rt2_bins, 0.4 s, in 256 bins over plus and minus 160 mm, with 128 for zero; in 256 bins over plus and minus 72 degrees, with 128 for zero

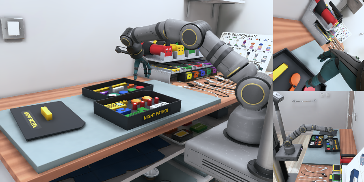R 600 -29 86, 0 0 -100, 10 -99 0, 72, tips 13 -3 105, 18 81 106, 3 81 106. Base. Camera -229 786 360, 69 -66 -29, -68 -73 4

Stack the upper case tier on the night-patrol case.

0 128 129 128 128 128 128 29 128 128 128 128 128 128 128 128 128 128 209 128
